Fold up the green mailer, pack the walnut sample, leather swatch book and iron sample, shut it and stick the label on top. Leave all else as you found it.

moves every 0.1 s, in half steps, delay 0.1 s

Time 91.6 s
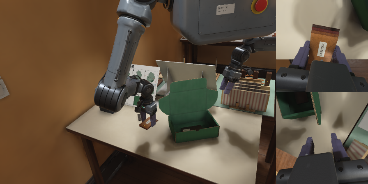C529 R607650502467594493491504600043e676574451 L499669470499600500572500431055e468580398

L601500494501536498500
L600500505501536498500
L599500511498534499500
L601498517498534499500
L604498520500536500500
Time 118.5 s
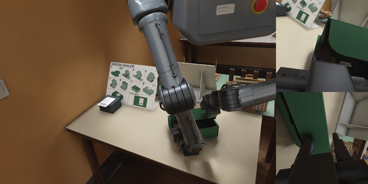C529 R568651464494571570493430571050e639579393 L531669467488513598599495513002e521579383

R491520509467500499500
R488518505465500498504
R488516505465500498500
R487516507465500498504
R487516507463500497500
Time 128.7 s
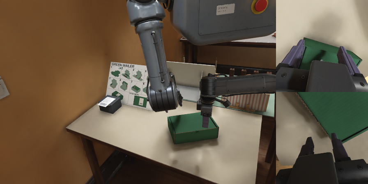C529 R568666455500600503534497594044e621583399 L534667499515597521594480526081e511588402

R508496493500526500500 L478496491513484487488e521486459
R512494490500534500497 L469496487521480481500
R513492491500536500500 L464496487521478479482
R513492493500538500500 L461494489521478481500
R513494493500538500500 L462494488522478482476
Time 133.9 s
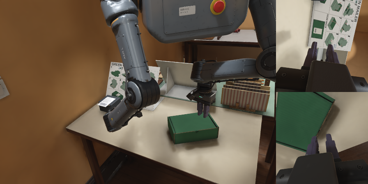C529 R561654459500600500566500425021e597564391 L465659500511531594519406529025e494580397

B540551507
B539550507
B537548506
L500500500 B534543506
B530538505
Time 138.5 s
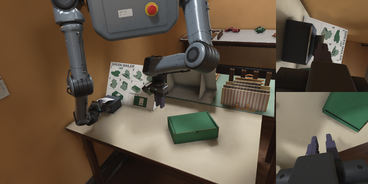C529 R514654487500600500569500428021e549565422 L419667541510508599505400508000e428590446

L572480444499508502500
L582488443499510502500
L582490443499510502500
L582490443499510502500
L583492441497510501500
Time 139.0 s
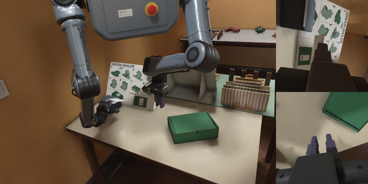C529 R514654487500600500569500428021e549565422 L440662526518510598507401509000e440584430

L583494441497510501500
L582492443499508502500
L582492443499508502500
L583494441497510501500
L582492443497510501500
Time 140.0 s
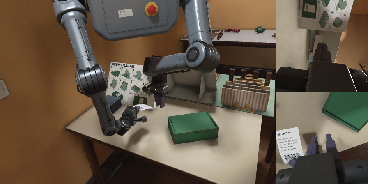C529 R514654487500600500569500428021e549565422 L484658495534516593512401512000e451571414

L513498493
hold
hold
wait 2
Le487500494
hold
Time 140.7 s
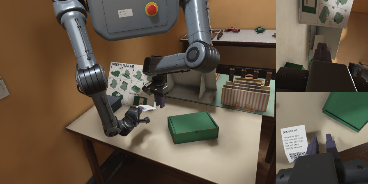C529 R514654487500600500569500428021e549564422 L487658493535516592512401512000e452571413

Le487498494
hold
hold
hold
B499499501
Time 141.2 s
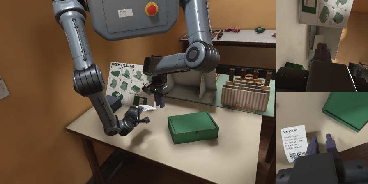C529 R514654487500600500569500428021e549564422 L487658493535516592512401512000e449570412

B497496506
B492491515
B487485526
B482478537
B478472546
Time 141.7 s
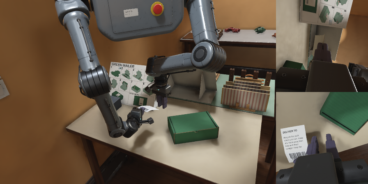C529 R518654485500600500573500432021e555565422 L491658489530516594512402513000e456570407

B475467553
B472463560
B469460567
B466457572
B465454575
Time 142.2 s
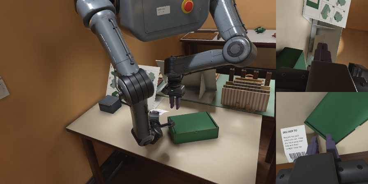C529 R536654479500600500587500450021e585565426 L508658478508516598509401515000e490570390

B465452577
B465452578
B465453576
B466455574
B467457571
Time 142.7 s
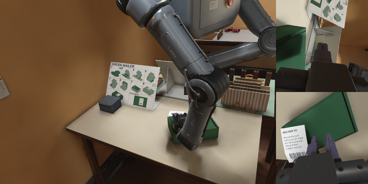C529 R560654478500600500598500478021e622565442 L534658469478516596504401517000e542570380

B469460566
B472464559
B476469552
B479474544
B483479534
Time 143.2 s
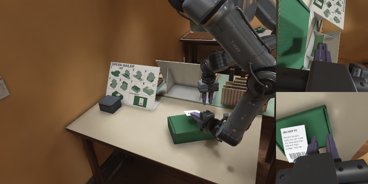C529 R578654483500600500600500501021e648564463 L555658467457516589500401517000e586570383

B488485524
B493492515
L496500498
hold
hold
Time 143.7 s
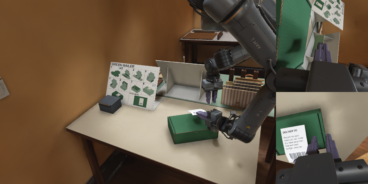C529 R583654485500600500600500508021e656564471 L561658468451516586499401517000e600570387

hold
hold
hold
R480510504 L498518504
R457522505 L497536505
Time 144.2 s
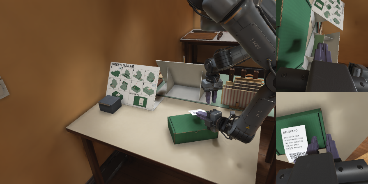C529 R583654485500600500600500508021e656564471 L561658468451516586499401517000e600570387

R433532509e447554530 L493544505
R422540513e439562541 L496546500
R423544515e437556542 L500540496
R430546510e443542530 L501532489
R458548508e467524517 L503524490
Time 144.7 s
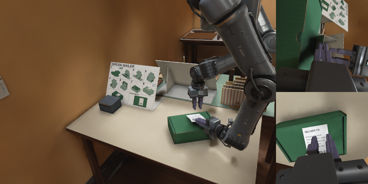C529 R564665488500600500600500508021e641578478 L560670468451515586499401517000e589579390

R483548503e488510510 L501518494
R497538501e499502502
R502528501
R502518496 L500500500
R501512498
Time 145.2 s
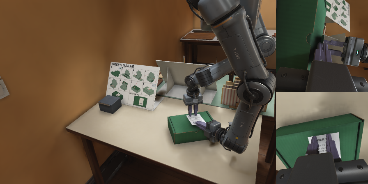C529 R560675488501600500600499508021e635581480 L561673466451515586499401517000e584582391

R500506500
R500504500
R500502500
hold
hold
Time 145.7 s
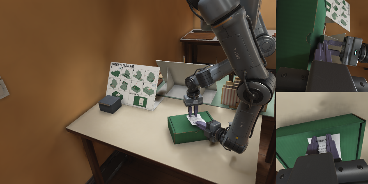C529 R560677488500600500600500508021e634581480 L561673467451516586499401517000e584582391

hold
R500504500
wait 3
R500506500
hold
hold
L500496500500500500514
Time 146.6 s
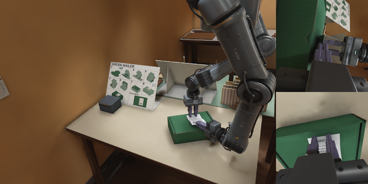C529 R560677488500600500600500507021e634581480 L561673467451515586499401517000e584582391

R500504500 L500494500
L501492498
L499492497
hold
L500498496
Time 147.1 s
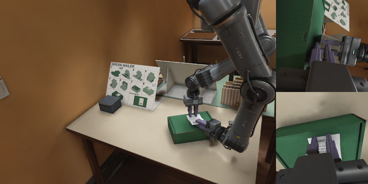C529 R560677488500600500600500507021e634581479 L561671467451516586499401517014e586581391

L501500489
L502500479
L502500465
L503500454
L503500453
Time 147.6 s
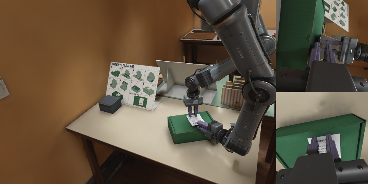C529 R560677488500600500600500508021e634581479 L561671461451516586499402517014e586580388

L504502457500500500494
L502520470
L501536485500500500486
L496540503
L499536511
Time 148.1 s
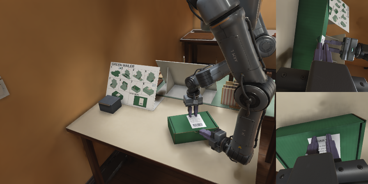C529 R560677488500600500600500508021e634581480 L562676452451516586499402517000e580583386

L499522515
L498506513
hold
R500506500 L501500503
hold
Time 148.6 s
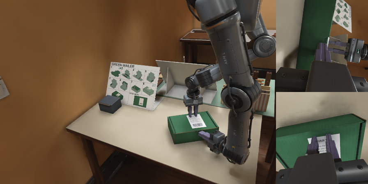C529 R560677488500600500600500507021e634581480 L562680455451516586499402517000e573587392

R500504500
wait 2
R500504496
R502506492
R502506483
R504506475
R504506470e504500502
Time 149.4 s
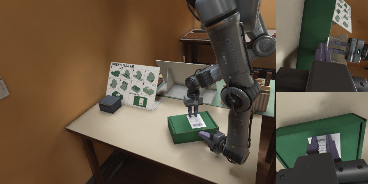C529 R560677487500600501600500507021e634581479 L562680455451516586499402517000e573587392

R502506474
R501504476
R501504476497500501500
R502504474e503498499
R504506475
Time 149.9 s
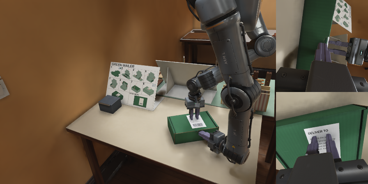C529 R560677481500600501600500507021e635581479 L562680455451516586499402517000e573587392

R502506479
R502506474
R503504472e500500500
R500504478
R501504480
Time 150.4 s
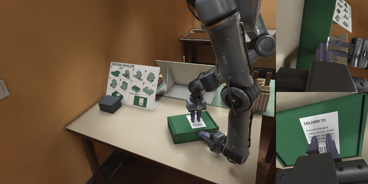C529 R561677476500600501600500508022e635581479 L562680455451516586499402517000e573587392

R502506474e499500497
R502506474
R500504478
R502504474e498500499
R501504476
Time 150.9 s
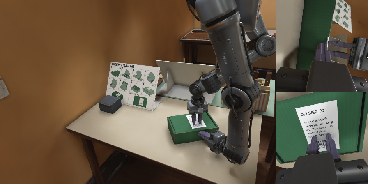C529 R561677470500600501600500508022e634581479 L562680455451516586499402517000e573587392

R503504477
R500506478
R501506480e498502504
R502504483
R501504489
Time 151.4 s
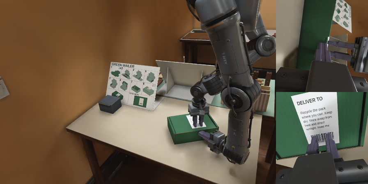C529 R562677466500600501600500508021e634581479 L562680455451516586499402517000e573587392

hold
hold
R500504496
R500502496 L498500499
R500486496 L498496486
R503464499498500499513 L496490471500500500523
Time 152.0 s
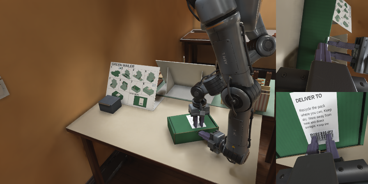C529 R562677466500600501600500508021e634581479 L562680455451516586499402517000e573587392

R513444515 L486480466
R530436530500500500535 L472468471500500500540
R547442546 L466462474500500500540
R557452555500500500540 L466462474500500500540
R562454560498500499528e563484549 L464462478500500500536
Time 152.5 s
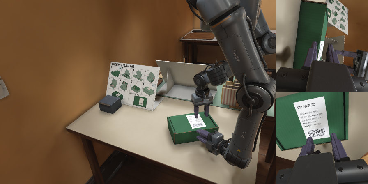C529 R569662472500600500600500508057e646579486 L555672447451516586499402518039e584579379

R560456559498500499526e560482550 L465464480502500501534
R549464549e547482539 L470470483
R536474536e535484529 L478478487
R519488521 L488486492
R507498508
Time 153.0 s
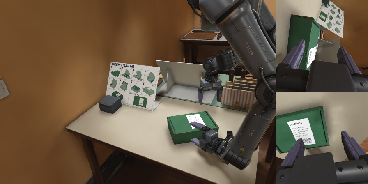C529 R582652484500600498600500508090e657575495 L548665442451516586499402517080e589574375

hold
hold
hold
hold
hold
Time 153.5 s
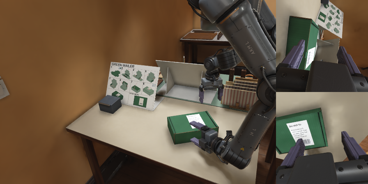C529 R583652485500600499600500508090e657574496 L548664442451515586499401517080e589574375

hold
hold
hold
hold
hold
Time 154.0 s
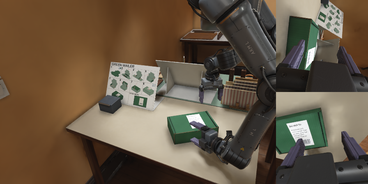C529 R583652485500600499600500508090e657575496 L548664442451515586499401517080e589574375

done
